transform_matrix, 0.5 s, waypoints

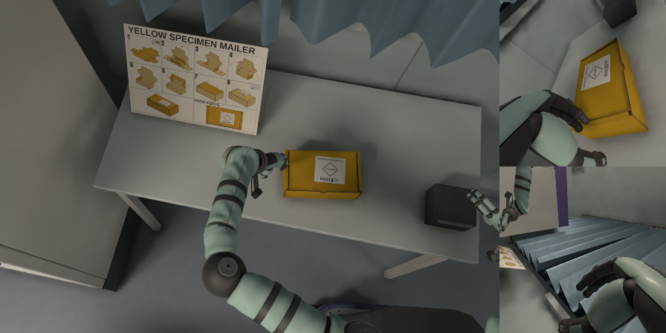R 462 -109 992, 79 54 -30, 0 48 88, 40, tips 12 13 104, 18 65 105, 3 66 105. L 525 410 927, 0 -1 -100, -57 82 -1, 39, tips 12 -14 105, 18 -65 105, 3 -65 106. Base. Camera 110 453 2070, 35 2 -94, 6 -100 0
right matrix: -0.617 0.005 0.787 0.462 0.692 0.481 0.539 -0.109 -0.376 0.877 -0.300 0.992; gripper: 0.040; thumb: 0.012 0.013 0.104; index: 0.018 0.065 0.105; middle: 0.003 0.066 0.105
left matrix: -0.818 -0.575 -0.002 0.525 -0.575 0.818 -0.008 0.410 0.007 -0.005 -1.000 0.927; gripper: 0.039; thumb: 0.012 -0.014 0.105; index: 0.018 -0.065 0.105; middle: 0.003 -0.065 0.106
base: 0.000 0.000 0.000

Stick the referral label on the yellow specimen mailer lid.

right middle: 0.003 0.065 0.105
left matrix: -0.775 -0.631 -0.003 0.525 -0.631 0.775 -0.004 0.450 0.005 -0.001 -1.000 0.927
